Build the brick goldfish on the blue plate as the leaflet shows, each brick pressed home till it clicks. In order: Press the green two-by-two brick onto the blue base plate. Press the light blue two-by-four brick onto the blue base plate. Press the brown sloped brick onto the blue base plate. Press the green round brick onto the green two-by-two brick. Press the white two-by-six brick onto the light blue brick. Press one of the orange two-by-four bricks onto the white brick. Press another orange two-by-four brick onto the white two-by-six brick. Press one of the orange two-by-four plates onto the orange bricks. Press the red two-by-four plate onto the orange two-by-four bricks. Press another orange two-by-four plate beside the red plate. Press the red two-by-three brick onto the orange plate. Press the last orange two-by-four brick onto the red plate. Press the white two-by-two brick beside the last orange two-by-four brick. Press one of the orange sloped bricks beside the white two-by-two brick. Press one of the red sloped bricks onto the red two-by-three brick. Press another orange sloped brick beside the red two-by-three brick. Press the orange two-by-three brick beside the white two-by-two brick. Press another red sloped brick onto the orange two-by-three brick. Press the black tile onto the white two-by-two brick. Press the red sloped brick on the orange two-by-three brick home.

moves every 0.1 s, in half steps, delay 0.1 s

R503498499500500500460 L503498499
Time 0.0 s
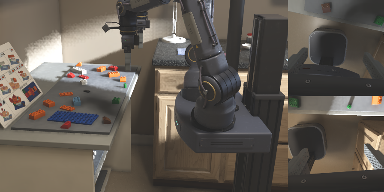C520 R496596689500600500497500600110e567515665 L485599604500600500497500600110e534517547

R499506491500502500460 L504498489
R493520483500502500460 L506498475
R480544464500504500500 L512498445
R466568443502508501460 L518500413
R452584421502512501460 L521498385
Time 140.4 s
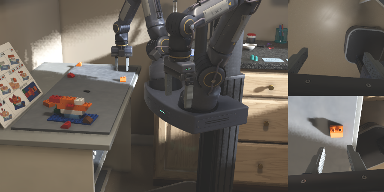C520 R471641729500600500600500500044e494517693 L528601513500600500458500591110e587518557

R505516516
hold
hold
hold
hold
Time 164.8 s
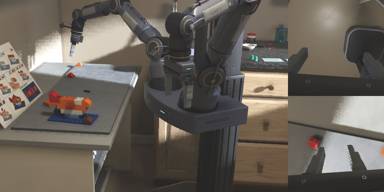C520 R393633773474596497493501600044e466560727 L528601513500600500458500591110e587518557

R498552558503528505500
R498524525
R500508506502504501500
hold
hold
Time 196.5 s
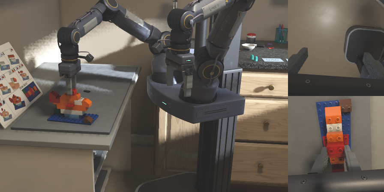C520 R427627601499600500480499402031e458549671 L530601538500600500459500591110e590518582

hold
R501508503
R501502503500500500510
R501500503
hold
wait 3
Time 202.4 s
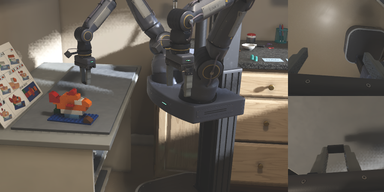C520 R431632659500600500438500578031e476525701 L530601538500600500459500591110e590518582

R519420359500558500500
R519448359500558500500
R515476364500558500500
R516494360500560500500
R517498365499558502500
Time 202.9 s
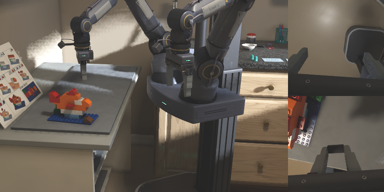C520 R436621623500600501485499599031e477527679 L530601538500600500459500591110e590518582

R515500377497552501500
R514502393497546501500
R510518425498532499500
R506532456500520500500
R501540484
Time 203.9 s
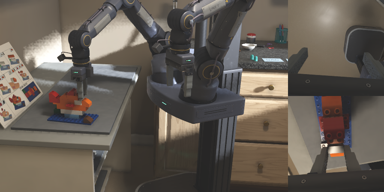C520 R439629598500600500521500598031e477537658 L530601538500600500459500591110e590518582

hold
hold
R499500504
hold
R501498504
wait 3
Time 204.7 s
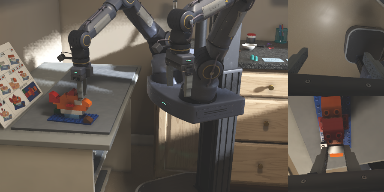C520 R439629599500600500521500598031e477537658 L530601538500600500459500591110e590518582

R510492514499500496500
R524484531497500489500
R547486555496500480500
R568496577494500473500
R573510585493500470500
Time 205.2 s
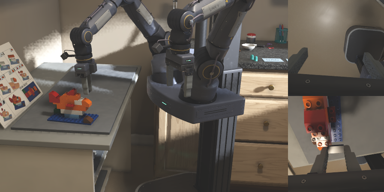C520 R447627608512599498521500598031e477531668 L530601538500600500459500591110e590518582

R568526581493500470500
R550554559495500477500
R531580535497500484500e461528508
R515596518e457542484
R506594508e461546472
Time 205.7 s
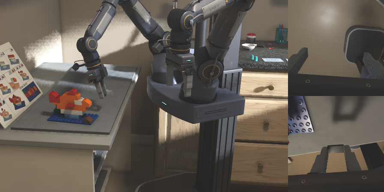C520 R458643621529595494521500598031e470534675 L530601538500600500459500591110e590518582

R501572503
R502546501
R501522503
R501506503
R499502502
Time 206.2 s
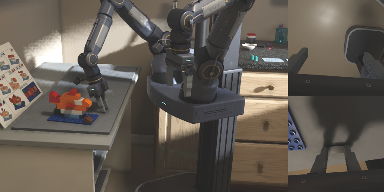C520 R458654621529595493521500598031e465539671 L530601538500600500459500591110e590518582

hold
R501500503500500500500
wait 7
R501498503500500500512
hold
hold
hold
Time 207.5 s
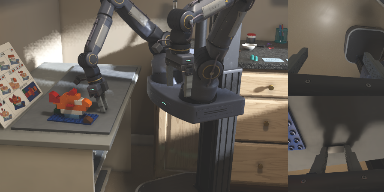C520 R458654621529595493521501598043e465539672 L530601538500600500459500591110e590518582

hold
hold
R500500500503500511500
R499502502505500523500
R502502501509500530500
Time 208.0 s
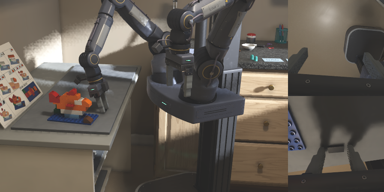C520 R458654621522597495521500598043e469537669 L530601538500600500459500591110e590518582

R501502503508500532500
R502500501507498530500
R501500503505500525460
R499500502502500513460
R501502503501500504460
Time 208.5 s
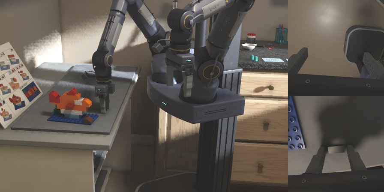C520 R459655621500600501520499598038e480532661 L530601538500600500459500591110e590518582

R499502502500500500462
hold
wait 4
R501484503
R499466502
R495436496
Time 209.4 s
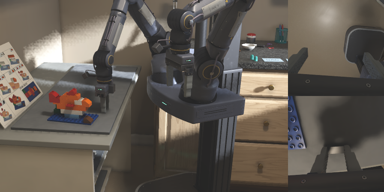C520 R458652621500600501520499598031e481531663 L530601538500600500459500591110e590518582

R488416486
R470402463
R450402441
R431420423500500500500
R426444419
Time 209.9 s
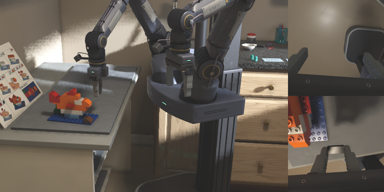C520 R449630610500600501520499598031e483528665 L530601538500600500459500591110e590518582

R436472431
R459496453
R478514476
R492524491497502501500
R499518502
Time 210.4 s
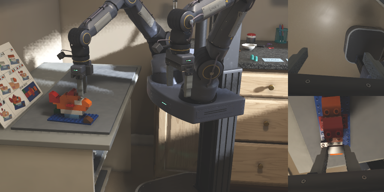C520 R439629598500600500521500598031e478536657 L530601538500600500459500591110e590518582

R501506503
hold
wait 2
R499502504
R497506503500502500500
R495508503
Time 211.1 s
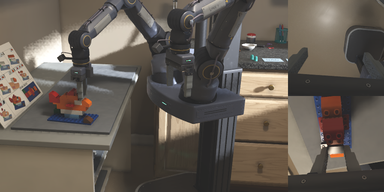C520 R438630599500600500521500598031e478537657 L530601538500600500459500591110e590518582

R497506501
R499506504
R501506504
R501504503
R501502503
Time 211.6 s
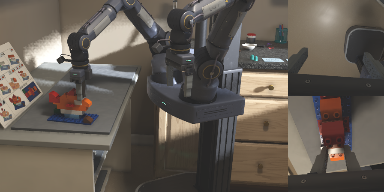C520 R438632599500600500522500598031e477538656 L530601538500600500459500591110e590518582

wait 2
R501504503
R501508503
R503512503
R503512503
R503512503
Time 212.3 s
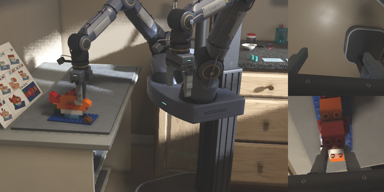C520 R438633599499600500522501598031e477538656 L530601538500600500459500591110e590518582

hold
hold
R503512503
R503514503
hold
hold
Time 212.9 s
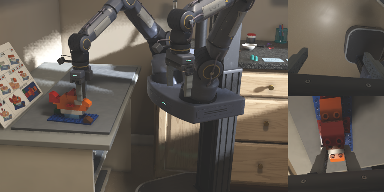C520 R438633599499600499522501598031e477538656 L530601538500600500459500591110e590518582

R503516503
hold
hold
R503518503
R503520503
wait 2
R503510503
R501502503
R501500503
hold
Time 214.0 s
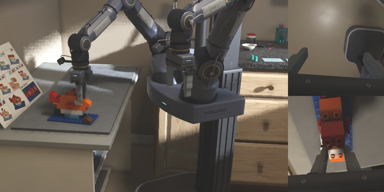C520 R438633599500600500522500598031e477538656 L530601538500600500459500591110e590518582

hold
R501500503500500500510
R501500503500500500509
hold
hold
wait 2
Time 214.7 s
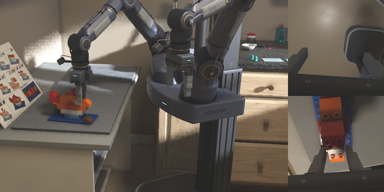C520 R438633599500600500522500598040e477538656 L530601538500600500459500591110e590518582

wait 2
R501492503
R501486503
R501482503
R501482503
R501484503
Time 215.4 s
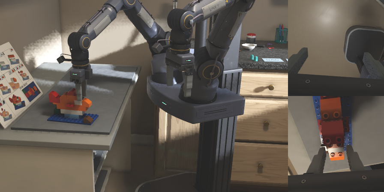C520 R438631599500600500522500598040e478537657 L530601538500600500459500591110e590518582

R501488503500500500468
R502494501
R502498501501498498500
hold
hold
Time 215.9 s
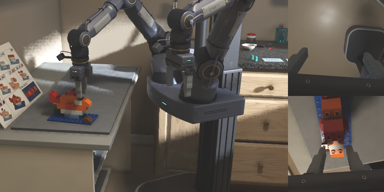C520 R438629598500600500521500598029e478537657 L530601538500600500459500591110e590518582

hold
hold
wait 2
R501504503
R501508503
R501512504
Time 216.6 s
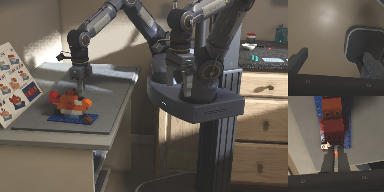C520 R438629598500600500521500598006e478537657 L530601538500600500459500591110e590518582

R501512504
R501512504
R501510503
R501510503
hold
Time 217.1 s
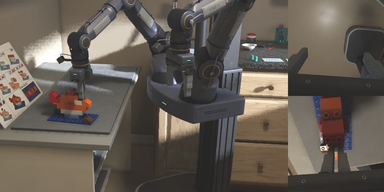C520 R438631599500600500521500598006e477537656 L530601538500600500459500591110e590518582

hold
R501504503
R501498503
R499492502
R499488502
R501488503
hold
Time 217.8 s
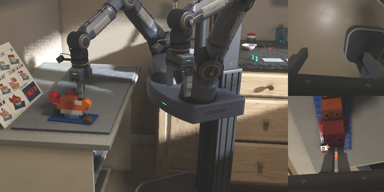C520 R438630599500600500521500598006e478537657 L530601538500600500459500591110e590518582

hold
hold
R501486503
R501472503
R499460502
R499458502
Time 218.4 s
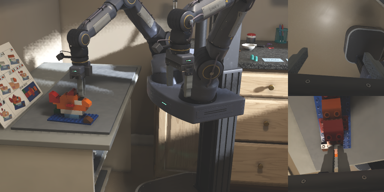C520 R438626599501600500521500598006e479535658 L530601538500600500459500591110e590518582

R501464503
R499476504
R486486504
R474496508
R467500510
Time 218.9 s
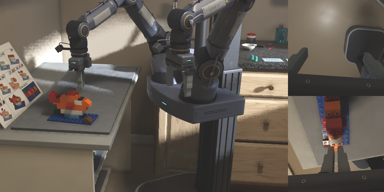C520 R436620599500600500521500598006e478535659 L530601538500600500459500591110e590518582

R465500510499500502500
R465498510
R469498511
R481498506
hold
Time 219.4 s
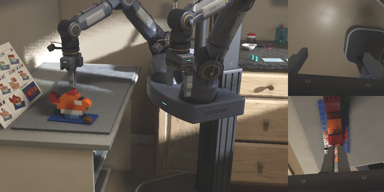C520 R427620601500600500521500598006e475538659 L530601538500600500459500591110e590518582

hold
hold
R501504504
R501510504
R501514503
R503514503
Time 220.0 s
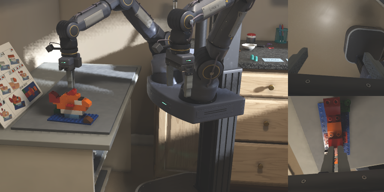C520 R427621601500600500521500598006e474538659 L530601538500600500459500591110e590518582

R503512503
R503514505
R503520505
R504524506
R504526506
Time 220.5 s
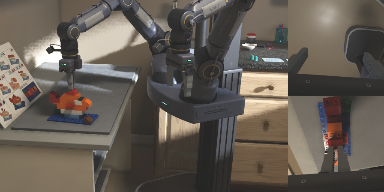C520 R427622601499600499521501598006e474538659 L530601538500600500459500591110e590518582

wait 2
R503516505
R503508505
R501498504
R501490504
R501488504
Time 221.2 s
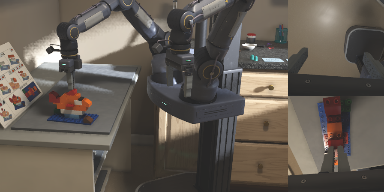C520 R427622601500600500521500598006e474539659 L530601538500600500459500591110e590518582

hold
hold
hold
R508484509
R517466518500500500540
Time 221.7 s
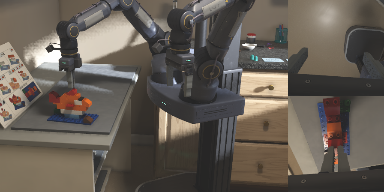C520 R427620601500600500521500598006e475537659 L530601538500600500459500591110e590518582

R533436534500500500540
R546416547500500500540
R552404553500500500540
R550406552500500500540
R538428540500500500540
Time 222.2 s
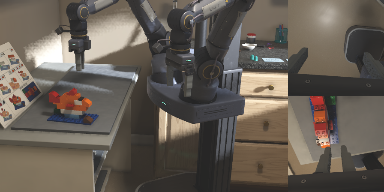C520 R438600612499600500521500598033e485524673 L530601538500600500459500591110e590518582

R524452525501500498537
R513476513
R504490506
hold
hold
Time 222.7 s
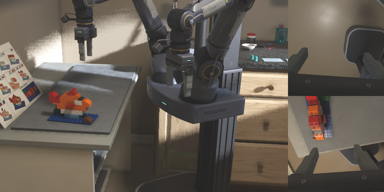C520 R441593615500600500521500598070e488521677 L530601538500600500459500591110e590518582

hold
hold
hold
hold
hold
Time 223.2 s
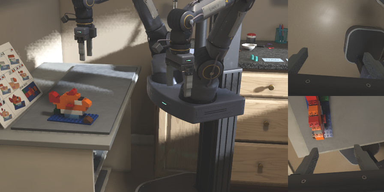C520 R441593615500600500521500598070e488521677 L530601538500600500459500591110e590518582

hold
hold
hold
hold
hold
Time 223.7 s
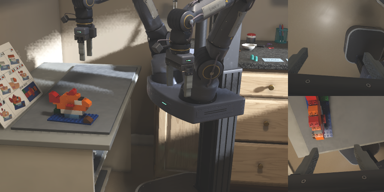C520 R441593615500600500521500598070e488521677 L530601538500600500459500591110e590518582

done
